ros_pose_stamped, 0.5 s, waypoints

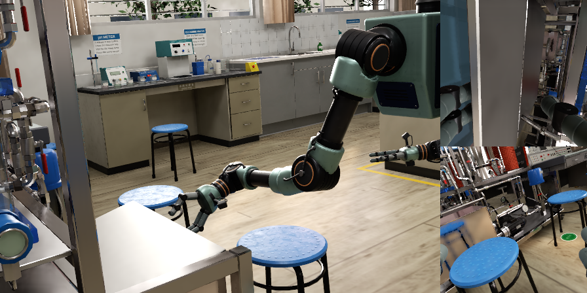R 465 -338 686, 62 78 -7, 76 -61 -23, 126, tips 0 -75 146, 12 74 147, -12 74 147. L 484 545 675, 0 93 -37, 0 37 93, 59, tips 0 36 145, 12 -41 147, -12 -41 147. Camera -677 1174 1180, 81 -55 -22, -58 -81 -7
right_pose: {position: {x: 0.4648, y: -0.3383, z: 0.6862}, orientation: {x: -0.691, y: -0.241, z: -0.574, w: 0.368}}
right_gripper: {position: 0.1261}
right_thumb: {thumb_x: 0.0000, thumb_y: -0.0749, thumb_z: 0.1456}
right_index: {index_x: 0.0115, index_y: 0.0736, index_z: 0.1467}
right_middle: {middle_x: -0.0115, middle_y: 0.0736, middle_z: 0.1467}
left_pose: {position: {x: 0.4842, y: 0.5448, z: 0.6750}, orientation: {x: -0.001, y: -0.826, z: -0.563, w: 0.001}}
left_gripper: {position: 0.0591}
left_thumb: {thumb_x: 0.0000, thumb_y: 0.0356, thumb_z: 0.1453}
left_index: {index_x: 0.0115, index_y: -0.0406, index_z: 0.1469}
left_middle: {middle_x: -0.0115, middle_y: -0.0406, middle_z: 0.1469}

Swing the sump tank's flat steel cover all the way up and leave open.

right_pose: {position: {x: 0.4651, y: -0.3386, z: 0.6860}, orientation: {x: -0.691, y: -0.241, z: -0.574, w: 0.368}}
left_pose: {position: {x: 0.4844, y: 0.5919, z: 0.7846}, orientation: {x: 0.015, y: -0.820, z: -0.572, w: 0.009}}
left_gripper: {position: 0.0351}
left_thumb: {thumb_x: 0.0000, thumb_y: 0.0358, thumb_z: 0.1453}
left_index: {index_x: 0.0115, index_y: -0.0231, index_z: 0.1446}
left_middle: {middle_x: -0.0115, middle_y: -0.0231, middle_z: 0.1445}
